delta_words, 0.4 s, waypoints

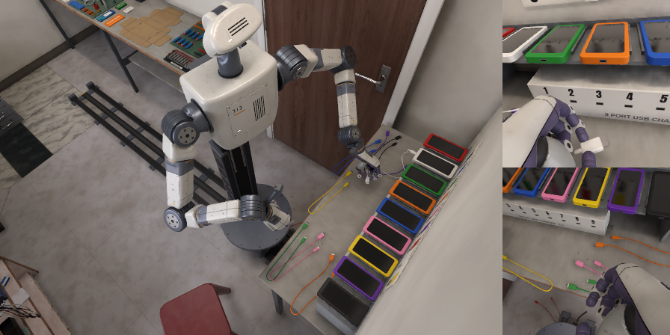R 1 1079 508, 6 74 67, 68 46 -57, 11, tips 17 29 107, 17 66 108, 6 43 74, -10 40 66, -22 39 60. L 382 1245 709, -9 87 -48, -98 1 20, 4, tips 18 -33 106, 19 -60 108, 6 -45 64, -10 -43 56, -22 -41 51. Base. Camera 2104, -9 84 54, 99 10 0

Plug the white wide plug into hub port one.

R right 0 open 1t500500500i500500500m500500500l500500500 L right 25 down 1 away 22 tipnear 1 ccw 18 close 4t500498499i501504498m501500501r500500501l501500501 B500500500
